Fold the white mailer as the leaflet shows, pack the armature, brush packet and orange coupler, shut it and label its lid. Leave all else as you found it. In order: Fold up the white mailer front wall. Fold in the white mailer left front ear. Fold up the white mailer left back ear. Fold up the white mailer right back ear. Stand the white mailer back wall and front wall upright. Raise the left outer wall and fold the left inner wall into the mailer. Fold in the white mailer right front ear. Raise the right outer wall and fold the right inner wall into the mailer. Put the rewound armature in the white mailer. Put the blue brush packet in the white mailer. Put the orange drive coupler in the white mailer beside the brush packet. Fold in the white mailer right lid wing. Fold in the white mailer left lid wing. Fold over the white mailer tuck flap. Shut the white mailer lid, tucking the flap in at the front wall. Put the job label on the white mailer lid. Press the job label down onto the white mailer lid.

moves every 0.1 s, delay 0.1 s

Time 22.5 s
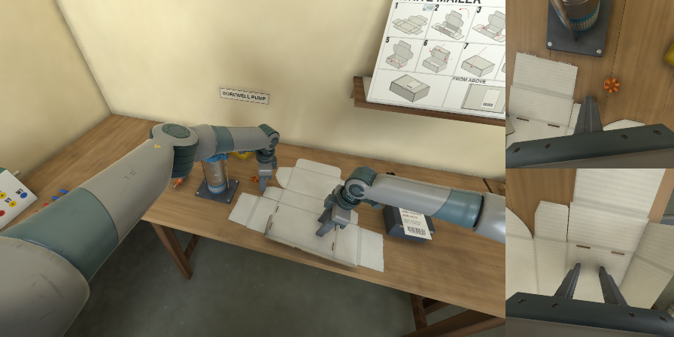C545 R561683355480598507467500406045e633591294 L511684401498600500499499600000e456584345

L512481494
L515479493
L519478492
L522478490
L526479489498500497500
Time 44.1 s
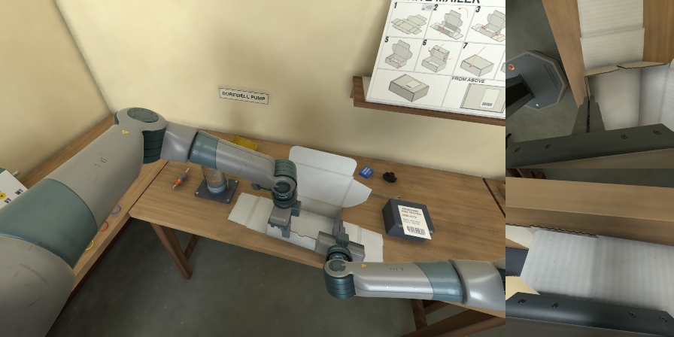C545 R576676357534542585407500537002e628614281 L528673343513599495537500593008e440576348

L500499499500500500540
hold
hold
hold
L498493500
L495474501e495481503
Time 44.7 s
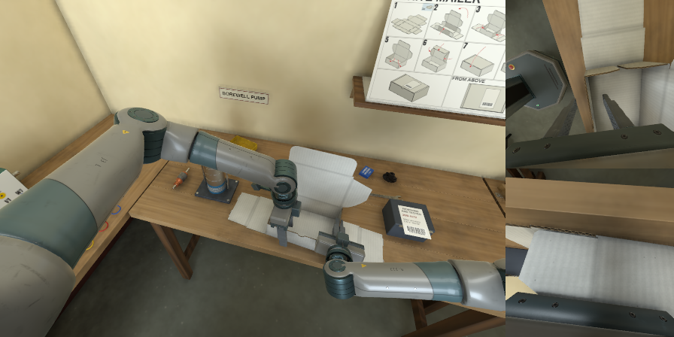C545 R576676357534541585407500537002e628614281 L528673343513599495537500593064e440576348

L491457502500497501500
L484455505499490501500
L478465507499483502500
L472479509499478502500
L469488511499477502500
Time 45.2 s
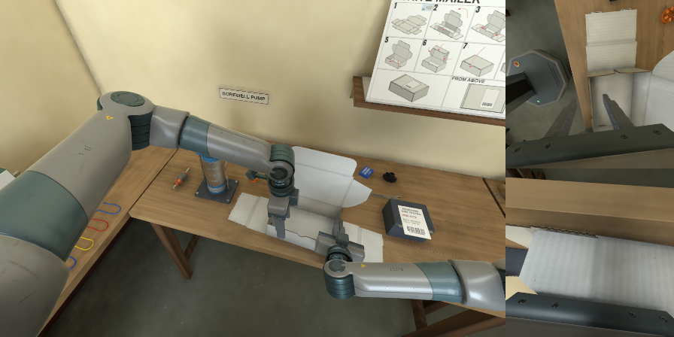C545 R576676357534541585407500537002e628614281 L524660344513599496528500596064e435566349

L467494512499476502500
L466497513499476502500e474493497
L465498513499476503500e473495496
L465499513499477503500e473497495
L466499512498477503500e475497495
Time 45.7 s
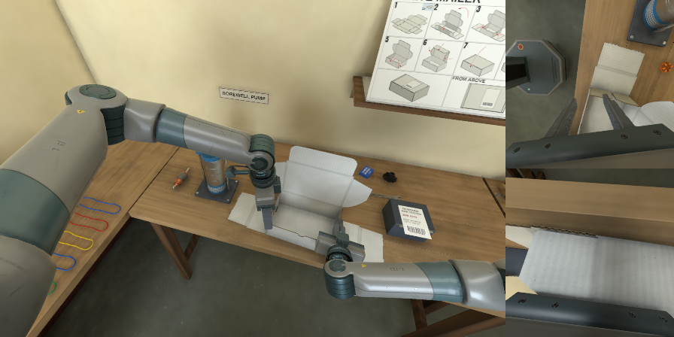C545 R576676357534541585407500537002e629614281 L511657350511599499494502600064e423563348

L466499512499477502500
L466500512499476502500
L466500513499476502500
L467502514499476503500
L468505515499477503500
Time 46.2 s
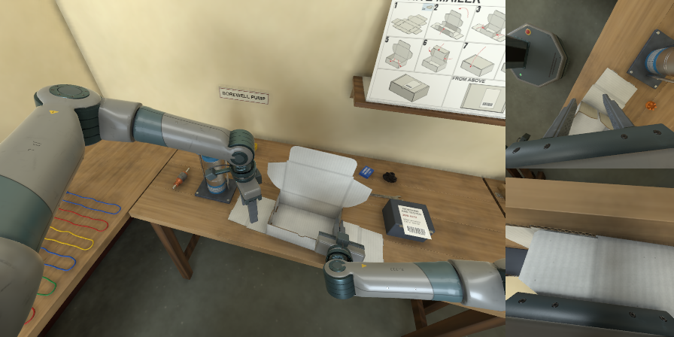C545 R576676357534541585407500537002e629614281 L497657355508600500461503592064e412562346

L469508516499477503500
L470511517499477502500
L471513517499476502500
L472515517499476502500
L473516517499476503500e492508496
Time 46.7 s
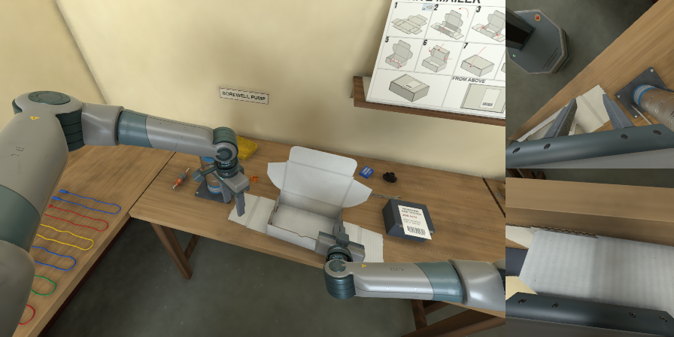C545 R576676357534541585407500537002e629614281 L484661362504600500433503574064e404564343

L473517518500477503500e492507496
L473518519500478502500e495509497
L474523521500481502500e494512496
L476534524500487501500e501519498
L481540524500494501500
